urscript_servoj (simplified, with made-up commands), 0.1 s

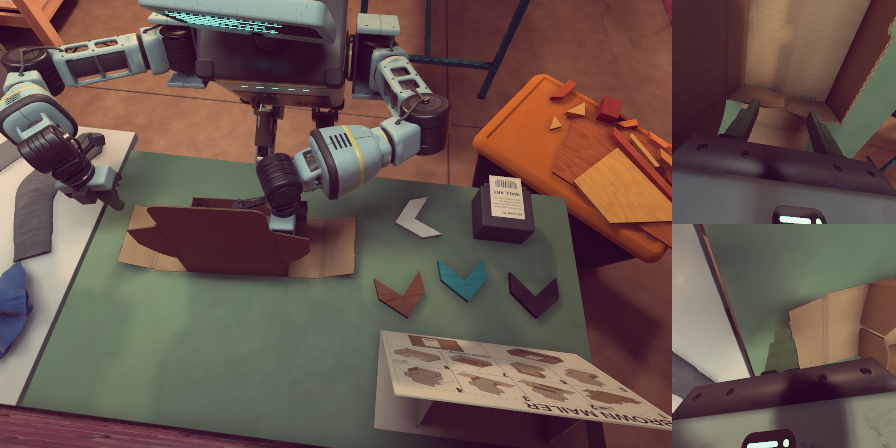R joints 141 64 -91 103 -73 95 -143, 506 -332 70, -1 17 -99, -6 98 17, 0. L joints 147 20 -99 86 -71 90 -24, 552 73 83, 1 0 -100, -100 -3 -1, 65. Torso joints 252. Base. Camera 946 189 899, -46 -1 -89, -7 100 2
right: servoj([2.4695, 1.1114, -1.5915, 1.7900, -1.2677, 1.6538, -2.4872])
right: rq_move(255)
left: servoj([2.5688, 0.3510, -1.7213, 1.5002, -1.2349, 1.5688, -0.4210])
left: rq_move(103)
set_torso([0.252])
set_base([0.000, 0.000, 0.0000])

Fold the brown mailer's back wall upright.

right: servoj([2.3784, 1.1626, -1.6047, 1.8075, -1.3098, 1.5636, -2.5064])
left: servoj([2.5581, 0.3518, -1.7299, 1.5095, -1.2418, 1.5586, -0.4169])
left: rq_move(101)
